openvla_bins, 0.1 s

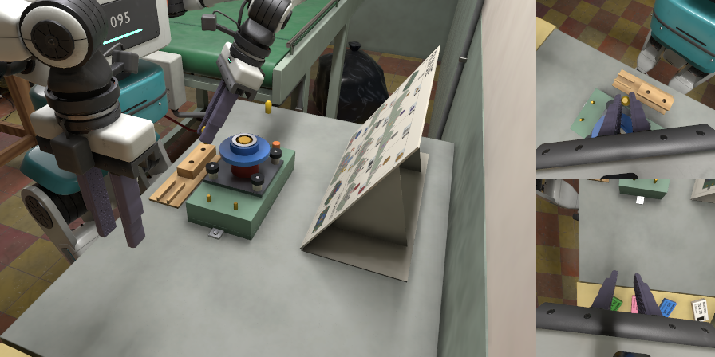R -190 66 548, -2 79 61, 92 25 -30, 35. L -121 -89 830, -48 76 43, -28 -60 75, 17. Base. Camera 577, 2 -79 -61

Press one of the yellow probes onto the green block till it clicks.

128 128 128 128 128 128 70 130 139 114 129 126 127 1 128 128 128
